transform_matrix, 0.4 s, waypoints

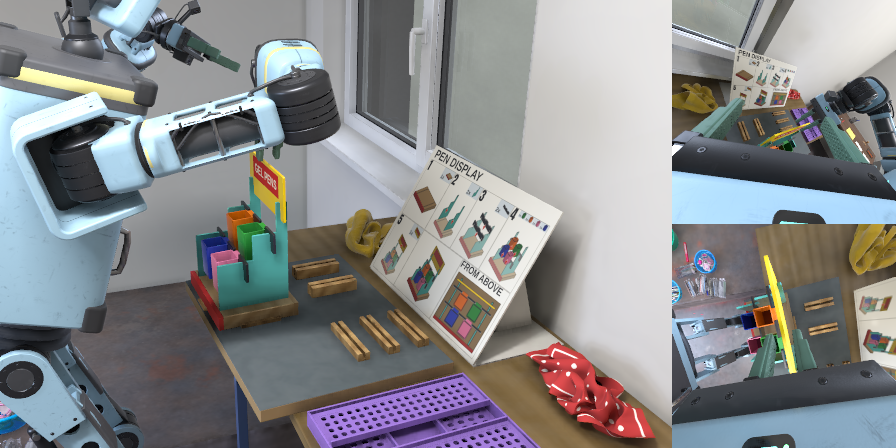R 408 13 353, 2 34 -94, 100 0 2, 25. L 391 250 505, 65 -69 -31, -57 -72 40, 110. Base. Camera -66 -1401 804, 38 85 -38, 92 -40 1
right matrix: -0.005 1.000 0.017 0.408 0.941 -0.001 0.339 0.013 0.339 0.017 -0.941 0.353; gripper: 0.025
left matrix: 0.502 -0.570 0.650 0.391 0.083 -0.716 -0.693 0.250 0.861 0.402 -0.312 0.505; gripper: 0.110
base: 0.000 0.000 0.000

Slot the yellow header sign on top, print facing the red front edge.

right matrix: -0.003 0.975 0.224 0.425 0.984 -0.037 0.177 -0.067 0.181 0.220 -0.959 0.373; gripper: 0.060
left matrix: 0.502 -0.570 0.650 0.391 0.083 -0.717 -0.692 0.250 0.861 0.402 -0.313 0.505
